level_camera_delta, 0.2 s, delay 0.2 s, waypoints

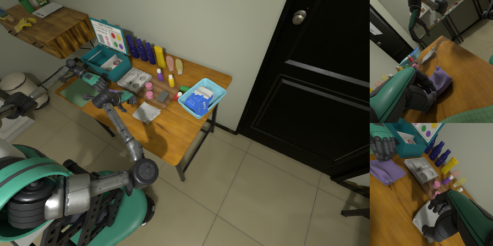R -352 695 532, 1 100 1, 19 -1 98, 39, tips 15 20 124, 21 74 126, 4 73 125, -13 74 121, -27 76 109. L -580 788 719, 29 94 -16, -83 33 45, 0, tips 17 -44 121, 20 -60 125, 4 -59 125, -13 -59 122, -28 -61 110. Base. Camera 1528, -6 86 51, 100 7 0

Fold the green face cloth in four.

R499500500500499500501t499499501i500499499r500500500l500500500 L500500500500500501536t498523503i501488501m500486500r500488499l501487499 B499500500
